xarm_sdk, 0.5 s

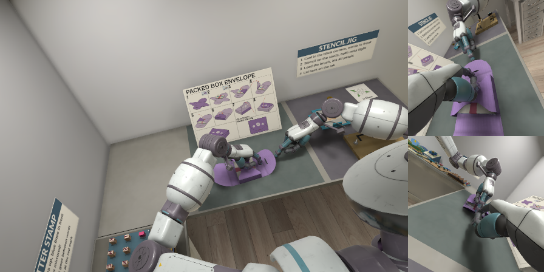R 694 -81 15, 1 34 -94, 8 94 33, 0, tips 45 96 117, 40 133 151, 7 50 80. L 686 142 18, 1 5 -100, -30 95 5, 0, tips 44 -96 117, 40 -135 150, 8 -50 81. Base. Camera -7 311 991, 70 -4 -71, -26 -95 -20
right.set_servo_cartesian([693.8, -81.3, 14.9, 160.4, -1.0, 175.7])
right.set_gripper_position(0)
right.move_thumb(44.6, 96.1, 116.9)
right.move_index(39.6, 132.6, 150.9)
right.move_middle(7.3, 50.4, 79.7)
left.set_servo_cartesian([685.9, 142.3, 17.6, 177.4, 1.2, -162.5])
left.set_gripper_position(0)
left.move_thumb(44.1, -95.8, 117.3)
left.move_index(39.7, -135.4, 149.7)
left.move_middle(7.9, -50.4, 80.6)
base.move(0.0, 0.0, 0.0)

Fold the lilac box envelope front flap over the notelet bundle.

right.set_servo_cartesian([695.0, -64.9, 20.1, 156.2, -1.2, 175.7])
right.move_thumb(44.6, 96.0, 116.8)
right.move_index(40.6, 141.0, 147.4)
right.move_middle(7.3, 49.8, 79.9)
left.set_servo_cartesian([686.0, 143.3, 12.7, 176.1, 1.3, -162.6])
left.move_thumb(44.2, -95.9, 117.1)
left.move_index(39.9, -135.0, 150.5)
left.move_middle(7.9, -50.4, 80.5)
base.move(0.0, 0.1, 0.0)
